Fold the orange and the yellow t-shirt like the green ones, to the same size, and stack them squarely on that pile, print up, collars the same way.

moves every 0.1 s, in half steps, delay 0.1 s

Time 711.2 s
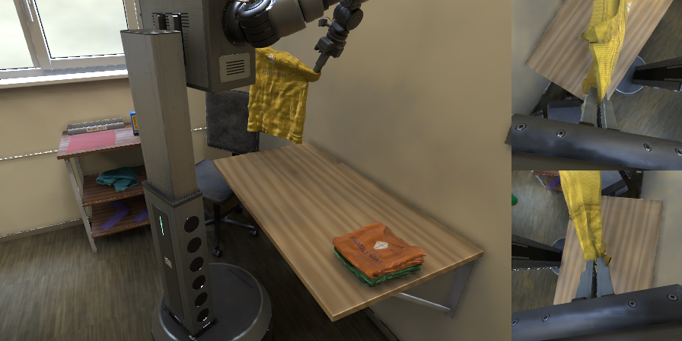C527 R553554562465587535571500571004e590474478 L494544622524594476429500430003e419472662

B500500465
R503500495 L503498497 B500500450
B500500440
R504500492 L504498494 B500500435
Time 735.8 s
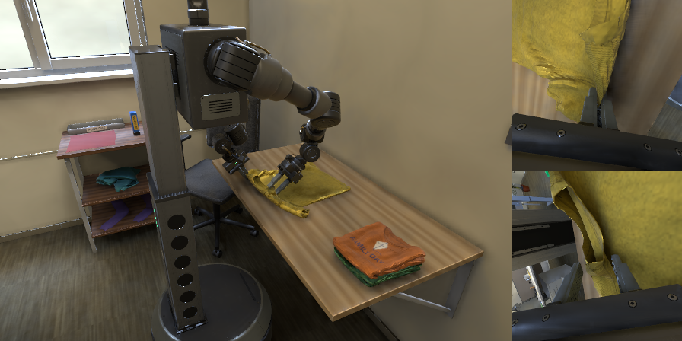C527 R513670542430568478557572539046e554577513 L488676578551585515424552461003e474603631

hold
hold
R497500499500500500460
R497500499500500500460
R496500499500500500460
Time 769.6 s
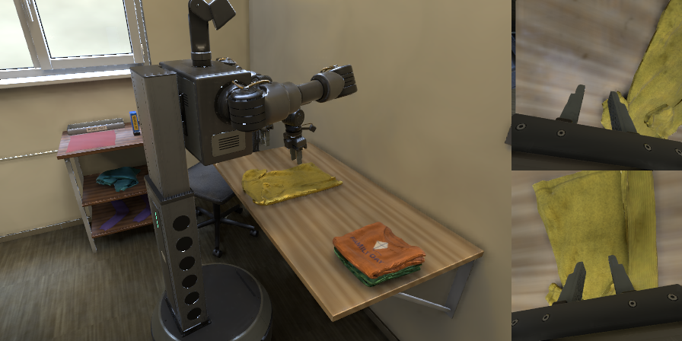C527 R545654577515598513547505412037e568557526 L504654623507599488547486413037e456568670

R559504532504502492500 L443510474
R551506534504502492500 L452512474
R545508540503502491500e485500519 L459512469501500502500
R537512551501502489500 L467514462503500503500
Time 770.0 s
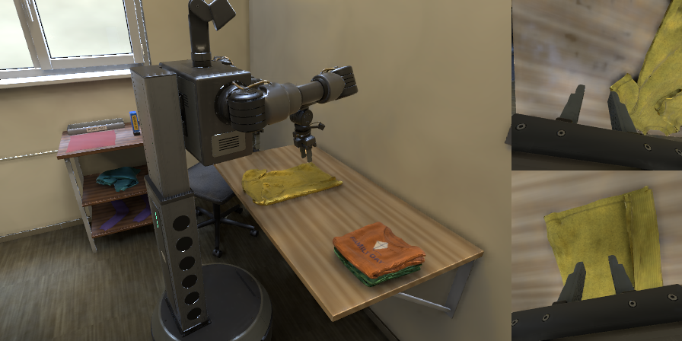C527 R556655584520597516545505411037e567558527 L494656617506599488545486412037e454569671

R532516559501500489500 L472518452505502503500
R524522568499500490500 L478520444507502502500e574500468
R523526570499500490500 L482520443508500504500e587498457
R514526571499500490500e444548554 L489520445508500504500e590502452
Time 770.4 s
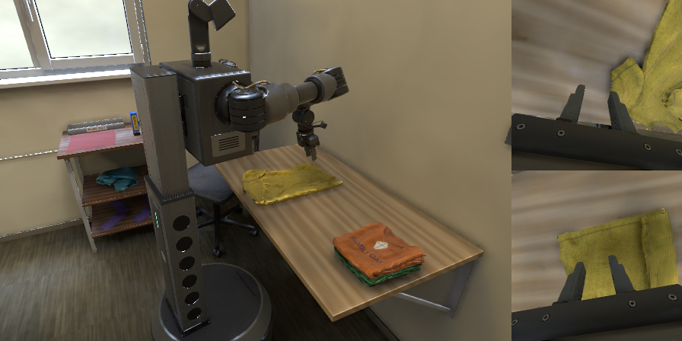C527 R562658595526595516545502411037e561561534 L489659609505599491545490411037e462571667

R511526566499500490500e446560547 L492522450508500504500e585510445
R505526553499502492500e451556537 L498522461508500504500e576500450
R501524544502502493500e455544531 L501520470505500503500e557502454
R497524535e461538523 L503520478505500503500
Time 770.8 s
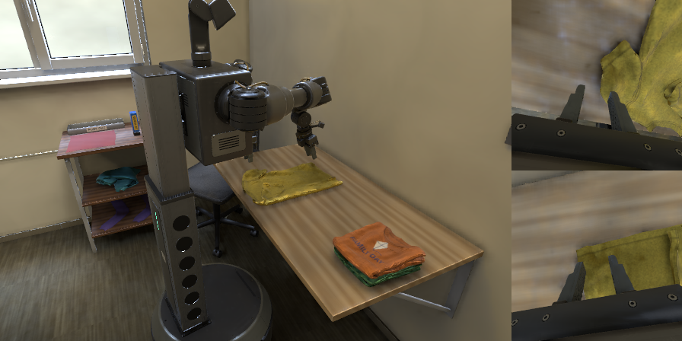C527 R564663608532594514545498411037e550571544 L487664599502600496545496411037e480571657

R495522531e464536518 L503520482
R497520522501500497500 L503520489503500501500
R499516515 L502518493503500501500
R497512509 L501512496
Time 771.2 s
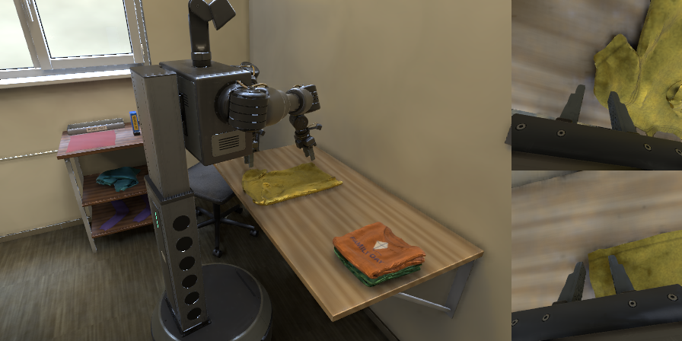C527 R564668615534593515544498410037e541579549 L488668595500600499545499411037e487575651

R498508507 L501508496
L501504497
hold
hold
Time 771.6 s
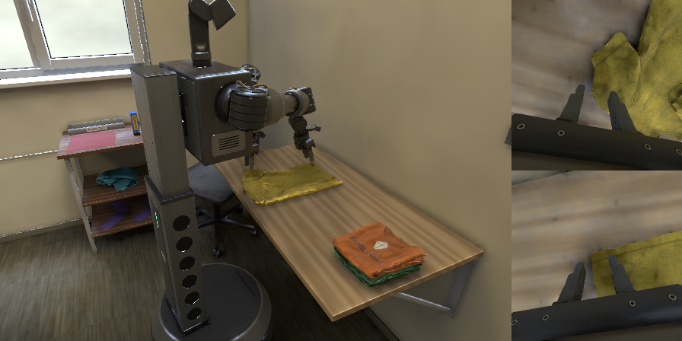C527 R563670616534593515544498410037e539580550 L488670595500600500545500411037e488576650

hold
R500504500 L500504500
R500510500 L502510499
R500516500e495520497 L502516499499500498500
R502518499e496526495 L502518499497500499500
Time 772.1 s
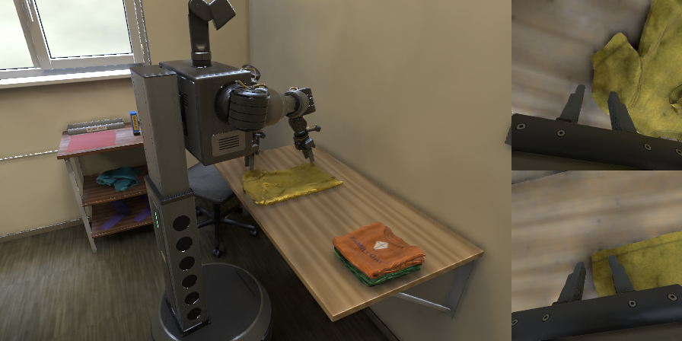C527 R563671616534593515545498410037e539581550 L488671595500600500545500411037e487577650

R502520499e494528496 L503522501497500499500
R503518501e492526496 L503522501497500499500
R501520502e492526494 L502522499497502497500
R500520500e492526496 L502520499
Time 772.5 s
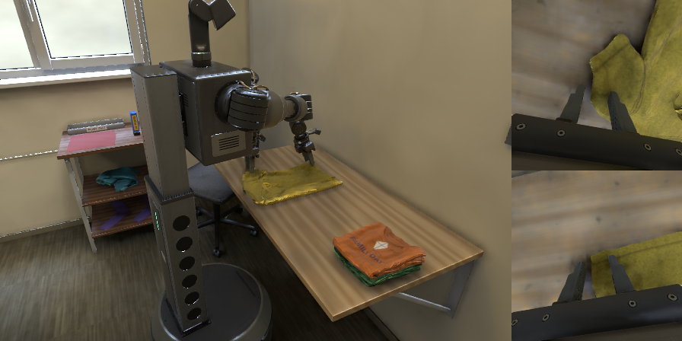C527 R564675616534593515544498410037e537588549 L489676595501600498545497411037e484582652

R502518499499498498500e494522496 L502516499497500499500
R502512499e495516497 L502512499
R502506499 L500508500
hold
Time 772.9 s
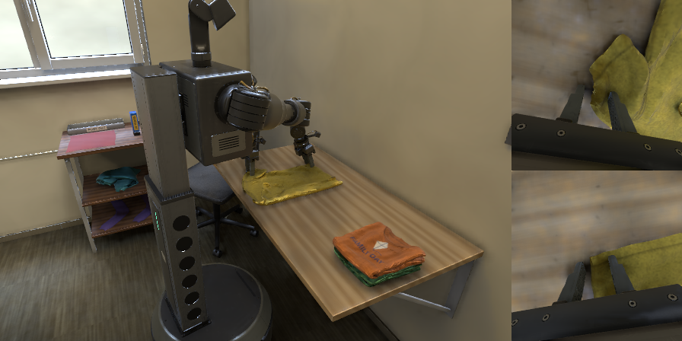C527 R564678616535593515545498411037e536591549 L489679595502600496545496411037e482584653

L500502500
hold
hold
R500504500501500502497 L500502500500500500497
hold
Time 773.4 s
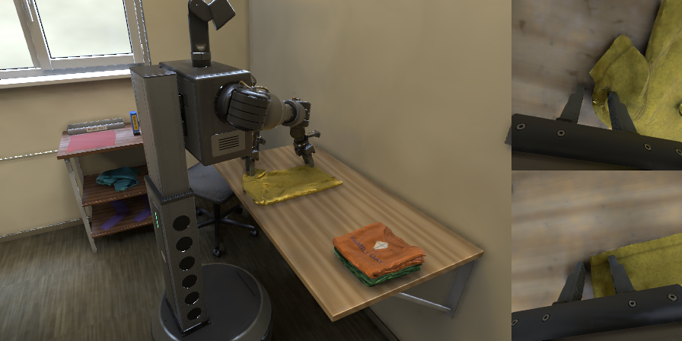C527 R564678616535593515545498411037e536591549 L489679595502600496545495411037e482584653

hold
R500504500500500500497 L500502500500500500497
hold
R500504500500500500497 L501502502501502502497
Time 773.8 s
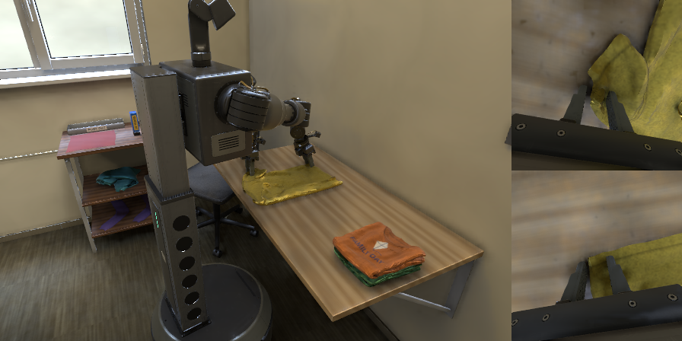C527 R564678616535593515545498411031e536591549 L489679594503600496545495411031e482584653

hold
R498504501501500502497 L501502502500500500497
hold
R498504501501500502497 L498504501500500500497
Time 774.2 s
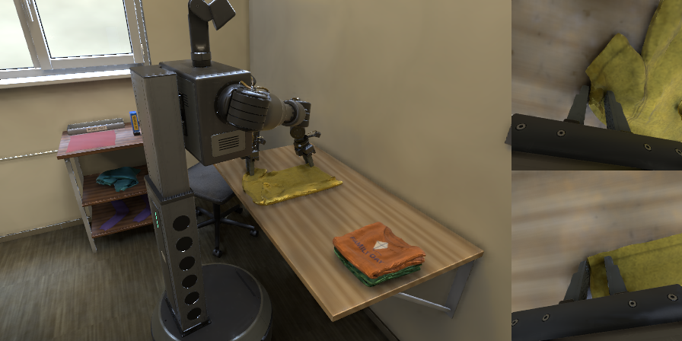C527 R564678616535593515545498411025e536591549 L489679594503600495545495411026e482584653

hold
R500504500500500500497 L499502503501500502497
hold
R499504503500500500497 L501504502500500500497
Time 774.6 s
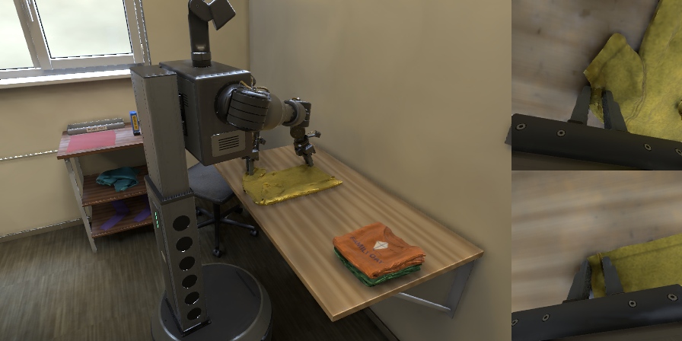C527 R564678616535593515545498411020e536591549 L489679594502600495545495411020e481584653

hold
R498504501501500502497 L501502502503500501497
R500504500
R500504500501500502497 L500504500500500500497
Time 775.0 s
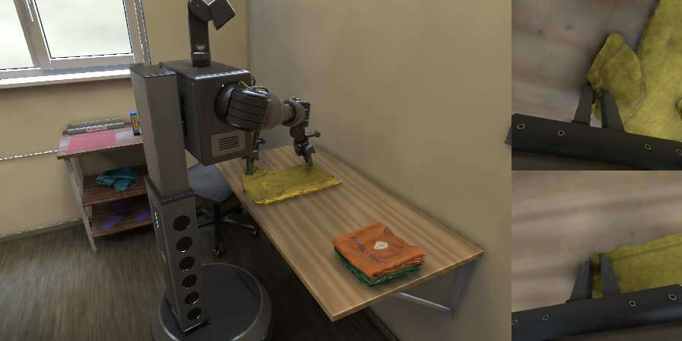C527 R564678616535593515545498411014e536591549 L489679594502600496545495411014e482584653

L498504501500500500500
R498504501500500500497 L499504503500500500497
hold
R500504500500500500497
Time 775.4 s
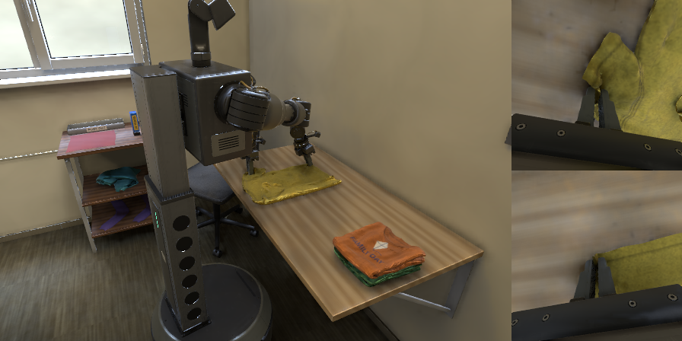C527 R564678616535592515545498411007e536591549 L489679594503600495545495411008e482584653

L501504502501500502497
hold
hold
hold
R500504500501500502508
